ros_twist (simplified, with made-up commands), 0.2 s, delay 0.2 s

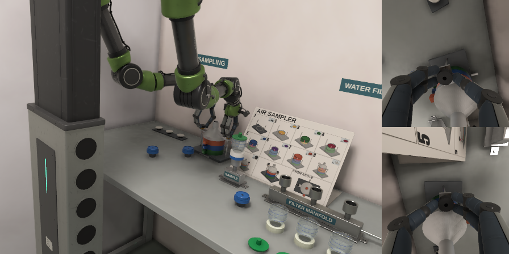R 619 -72 130, -6 0 -100, -99 -9 6, 22, tips 0 -20 145, 12 19 147, -12 19 147. L 620 88 129, -6 2 -100, 91 -41 -6, 22, tips 0 20 145, 12 -18 147, -12 -19 147. Base. Camera -529 -871 582, 71 64 -30, 69 -72 9

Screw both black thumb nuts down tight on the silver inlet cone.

right_twist: {linear: {x: -0.006, y: -0.004, z: -0.002}, angular: {x: 0.00, y: 0.00, z: -1.00}}
right_gripper: {position: 0.004}
right_thumb: {thumb_x: 0.000, thumb_y: 0.002, thumb_z: -0.004}
right_index: {index_x: 0.000, index_y: 0.002, index_z: -0.003}
right_middle: {middle_x: 0.000, middle_y: 0.002, middle_z: -0.003}
left_twist: {linear: {x: -0.004, y: 0.004, z: 0.002}, angular: {x: 0.00, y: 0.00, z: -1.00}}
left_gripper: {position: 0.005}
left_thumb: {thumb_x: 0.000, thumb_y: -0.029, thumb_z: -0.003}
left_index: {index_x: 0.000, index_y: -0.004, index_z: -0.003}
left_middle: {middle_x: 0.000, middle_y: -0.006, middle_z: -0.003}
cmd_vel: {linear: {x: 0.000, y: 0.000}, angular: {z: 0.00}}
